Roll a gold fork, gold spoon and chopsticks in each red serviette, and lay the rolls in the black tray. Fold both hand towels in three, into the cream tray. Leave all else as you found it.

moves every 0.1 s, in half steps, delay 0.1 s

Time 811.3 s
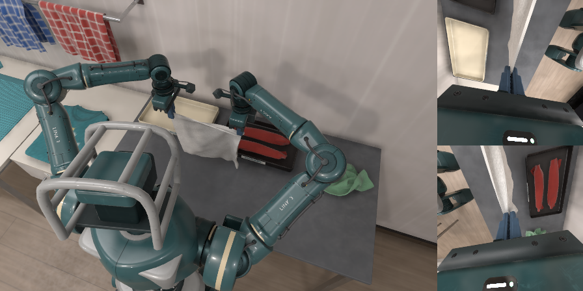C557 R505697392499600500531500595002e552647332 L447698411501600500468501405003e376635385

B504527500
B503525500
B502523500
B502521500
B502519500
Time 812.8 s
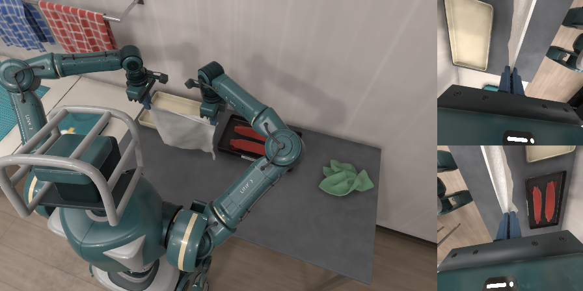C557 R486697401499600500531500595002e532647342 L427698420500600500468500405003e356635394

B501503500
B500504500
B500505500
B501506500
B501507500
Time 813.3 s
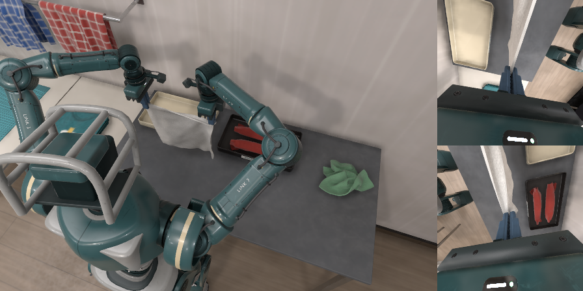C557 R484697402499600500531500595002e531647342 L425698421501600500468501405003e354635395

B501508500
B501508500
B501508500
B501509500
B501510500
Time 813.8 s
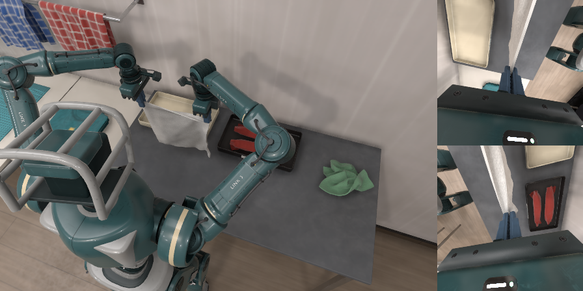C557 R480697404499600500531500595002e527647344 L421698423501600500468500405003e351635397

B501510500
B501510500
B501510500
B502511500
B502511500
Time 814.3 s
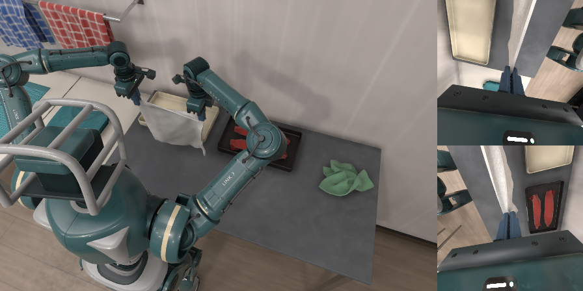C557 R475697406499600500531500595002e522647347 L416698426501600500468500405003e346635399

B501511500
B501510500
B501510500
B501510500
B501510500
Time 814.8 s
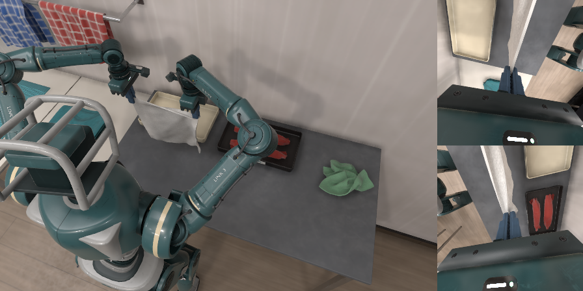C557 R470697409499600500531500595002e517647349 L411698428501600500468500405003e341635402

B501509500
B501509500
B501508500
B501508500
B501507500
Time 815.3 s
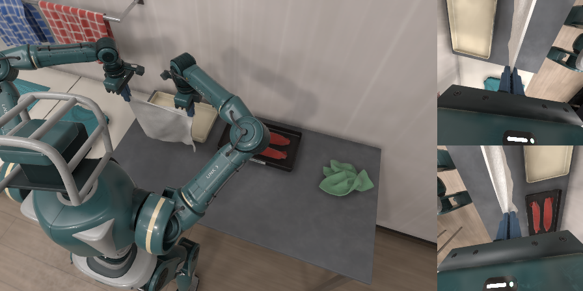C557 R465697411499600500531500595002e512647351 L407698430501600500468500405003e336635404

B501506500
B501505500
B500504500
B500504499
B500503500
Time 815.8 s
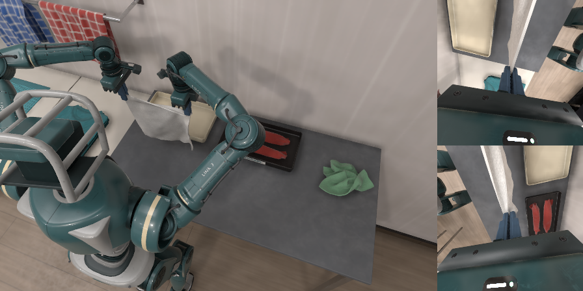C557 R462697413499600500531500595002e509647353 L404698432501600500468500405003e333635406

hold
B500501500
hold
hold
R500500500500500500500 L500500500500500500500
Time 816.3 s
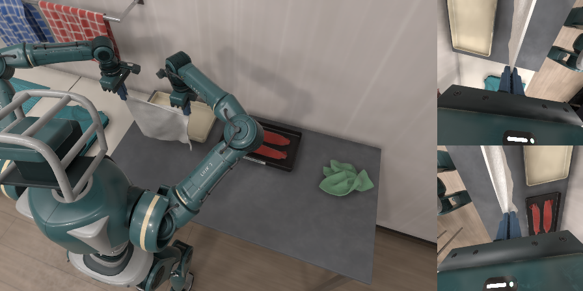C557 R462697413499600500531500595002e508647353 L403698432501600500468500405003e332635406

hold
R502500499
hold
hold
hold
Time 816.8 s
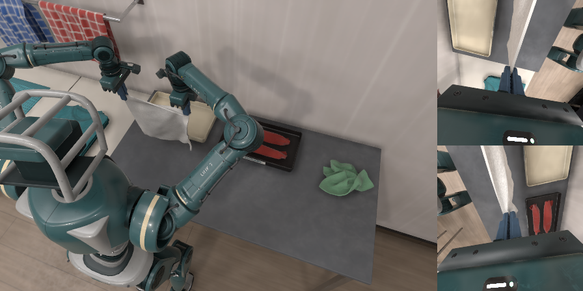C557 R462697413499600501531500595002e508647353 L404698432501600500468501405003e332635406

hold
hold
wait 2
R500500500500500500500 L500500500
hold
hold
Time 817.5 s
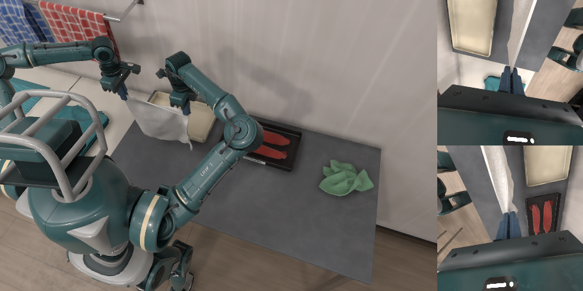C557 R461697413499600501531500595002e508647353 L404698432501600500468501405003e332635406

hold
hold
hold
R500502511 L498502512
R498504522501502497500 L494504524502502499500
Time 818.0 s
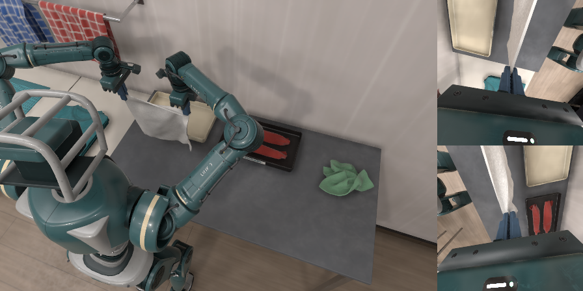C557 R461697413499600501531500595002e508647353 L404698432501600500468501405003e333635406

R495506532 L492506533
R492506535501502497500 L491506538502500499500
R493508537504502499500 L492506540504500500500
R494508539 L493506542
R495508541503500497500 L493508542
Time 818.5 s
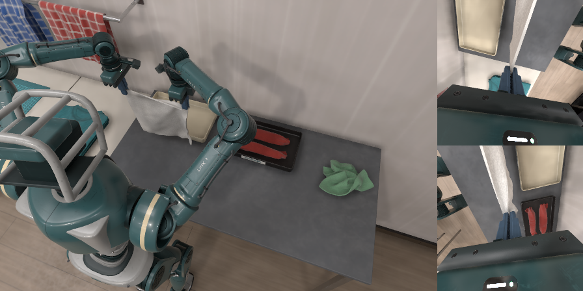C557 R460699422500600502532498595002e504648359 L402700441501600503468503405003e332638409

R495508541503500497500 L493508543504502499500
R496510538503502497500 L495508541e500520515
R499510535503502497500 L496508538504500500500e502520516
R502510532504500499500 L498510533504500500500e506514510
R505512528504500499500 L503510529
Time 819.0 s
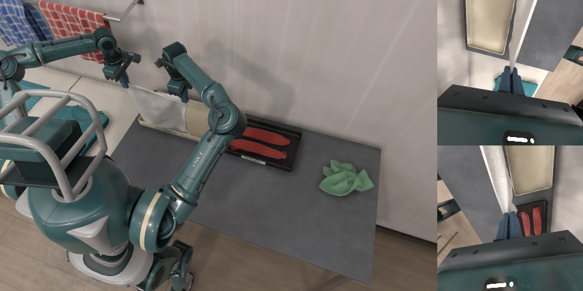C557 R458701433502600505533495594002e498650366 L401703453502600505467506406003e334643413

R508514525506500498500 L506512526504500499500
R509516522 L505514524506500498500
R508518520503500497500 L504520522506500500500
R508520520505500496500 L506522521504500500500
R510524520506500498500 L505524519504500499500
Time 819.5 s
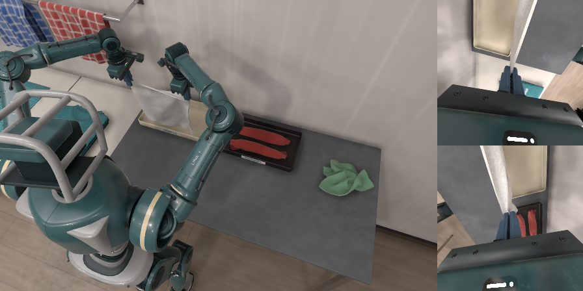C557 R460706439503600509532490594002e496653369 L402707459503600509467509406003e336646415

R509526518504500499500 L505524519506500498500
R508524516504502499500 L505524517
R508522514504500499500 L504522516504500500500
R507518512504500499500 L503518512504500500500
R506514510e495498504 L502514510504500499500
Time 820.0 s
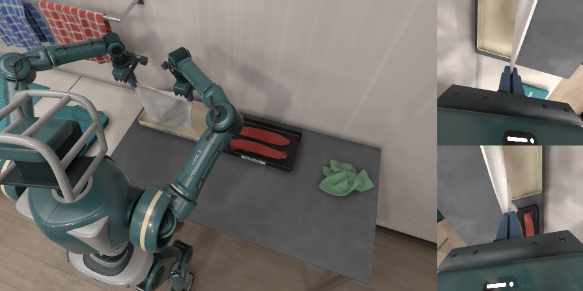C557 R461712443504599512532488594002e496656371 L404713463504599512468512406003e337649417

R502508506501500497500e496496501 L500508506
R501502502
hold
hold
R503508501 L500508500
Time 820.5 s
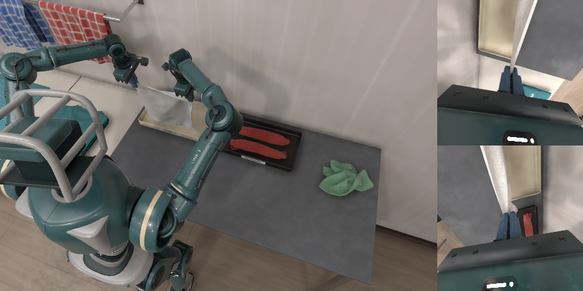C557 R462713444504599513532487594002e496656371 L404714464505599513468514406003e337650418

R503516501 L499516503
R503522501502500499500 L499522503503500501500e502500499
R503524501 L501522502
R503524501501500497500 L501522502502500499500
R503522503501500497500 L500522504502500499500
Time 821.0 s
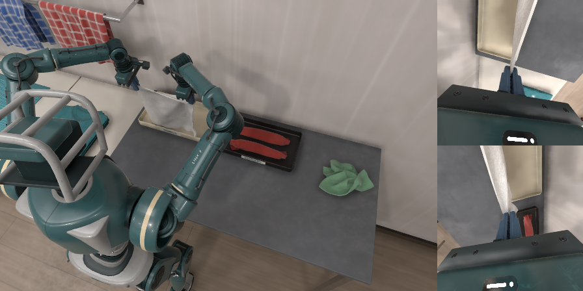C557 R462718444504599514532486594002e497657372 L405719464505599513468514407003e338650418

R502522506504500499500 L498522507504500499500
R505520507 L501520508
R508520510504502499500 L504518511504500500500e499518509
R508520516505500496500 L504518516506500500500e500522511
R507520519505500496500 L504520520506500498500
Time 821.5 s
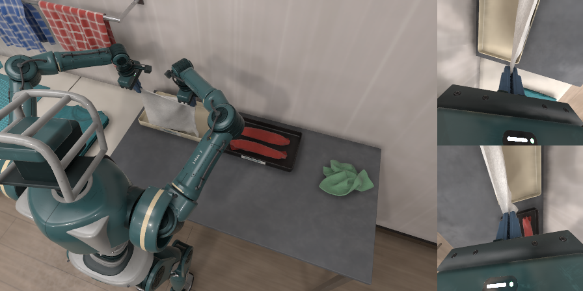C557 R463723447505598517533483593002e497660373 L405724466506599516467517407003e338654420

R508518520506500498500 L506518521506500498500
R511516522506500498500 L507516523506500500500
R512518521505500496500 L507516523506500500500
R511518522505500496500 L507518523506500498500
R511518522506500498500 L506518521506500498500
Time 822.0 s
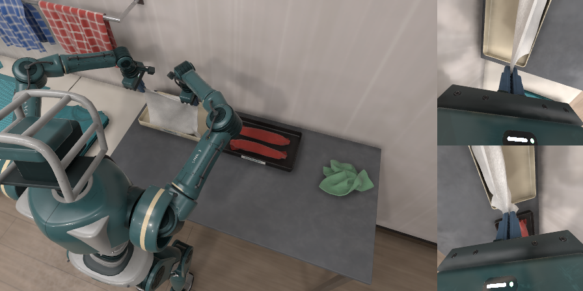C557 R465729453508597521532477592002e495664375 L407730473508598521468522408003e341659423

R510520520506500498500 L506518521506500498500
R510522520506500498500 L506520521506500498500
R510522520505500496500 L505522524508498499500
R509522522505500496500 L505522524508498499500
R511522523506502498500 L507522523506500498500
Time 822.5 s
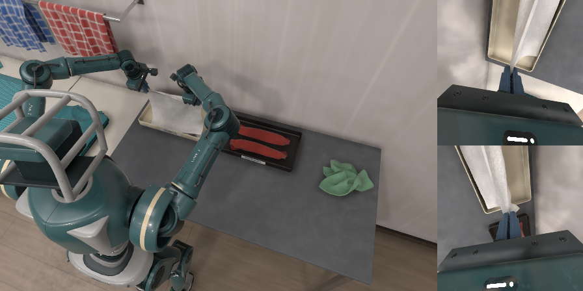C557 R466735458509596526531473591002e494668378 L409736478509596526468527409003e343663424

R511524522507500497500 L507522523506500498500
R511526522507500497500 L508524525508500499500
R511524523507500497500 L506524526508500499500
R511524523505500496500 L507524523507500497500
R511524522505500496500 L505522524507500497500
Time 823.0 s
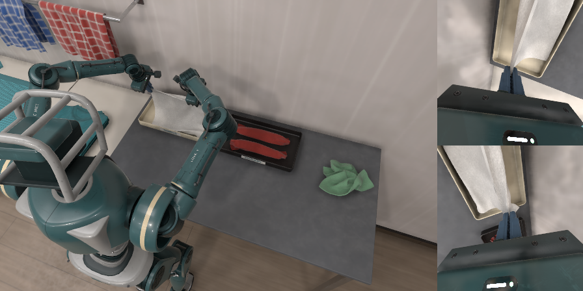C557 R469740464510595531531468589002e493671379 L411742484511595530469532411003e346667426

R511522522507500497500 L505522524506500498500e507526506
R511522522507500497500 L507520523506498498500
R510520520 L506520521506498500500
R509520518505500496500 L504518520506500500500
R508516516 L503516518506500498500
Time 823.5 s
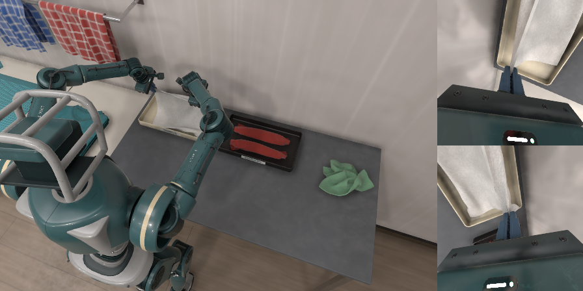C557 R470746470512593535530463588002e490676382 L413747489512593535469537412003e349673427

R508516516506502498500 L504514516506500498500
R508514514 L504514516
R506510510504500499500 L501510514504498500500
R504506505 L500506506
L499502503502500499500
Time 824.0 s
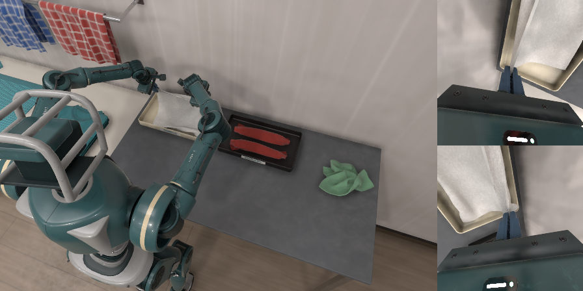C557 R472750473513592538530460586002e488680383 L415751493513592538470540413003e351676427

R504500500
hold
hold
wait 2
R507506506 L500504506
R509510512501500497500 L503508514504498499500
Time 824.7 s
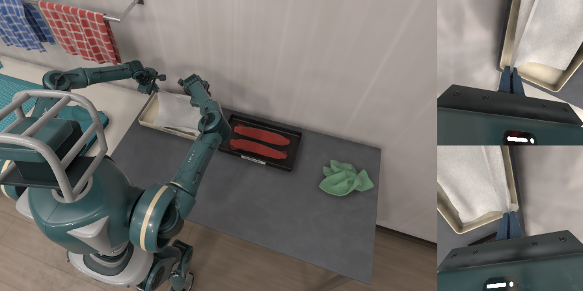C557 R472750473513591538530459586002e488681383 L415751493514592538470540414003e352677428

R510514515503500497500 L505512517
R512514519505502496500 L506514521504500500500
R514516518505502496500 L508516520506500500500
R514518518506500498500 L509516522
R514518518 L508518520506500498500
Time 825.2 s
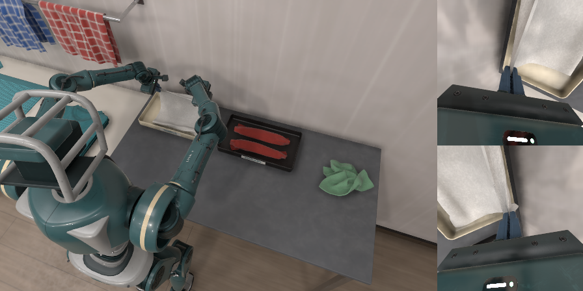C557 R474754477514590541530457585002e485684385 L417755497514590541470543415003e355681428

R513520516503500497500 L508518516
R511518511505500496500 L505518513504498499500
R509518507 L504516509504498499500
R510518503504500499500 L504518505506500500500
R506520500 L503518501
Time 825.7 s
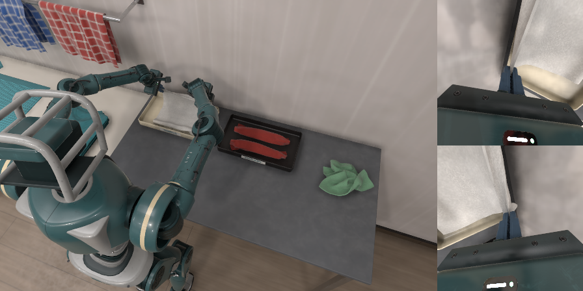C557 R476759481515589544529454584002e482689386 L419760501516589543471546416003e359686428

R507522495504502499500 L501520497504500499500
R507522495504502499500 L501522497
R507522495 L501522497504498499500
R507522495501500497500 L501520497
R504520494 L499520496
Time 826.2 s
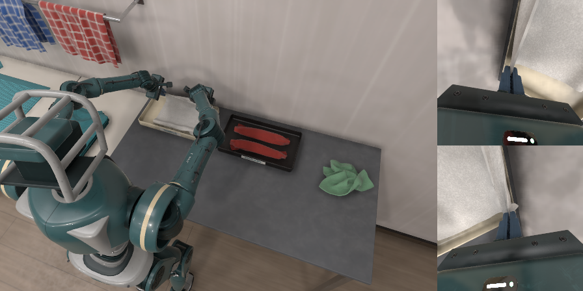C557 R477765480516587546529451582002e484692385 L420766500517587546471549418003e359689427

R503520492502500499500 L496520495
R501520491 L495520493
R501520491e502500499 L495518493
R499520487497502499500 L494518490
R496518484 L490518487498500501500
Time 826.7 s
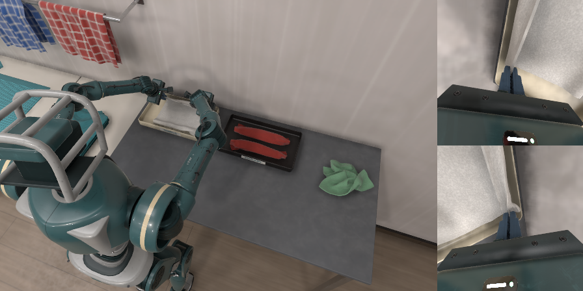C557 R477770478516587547528450582002e484693385 L420771498517587546471549418003e359691427

R498518484498500501500 L490518487
R498516484498500501500 L492516486496500501500
R499514486496500500500 L493514488
R500510489 L494510491
R502506495 L496506495
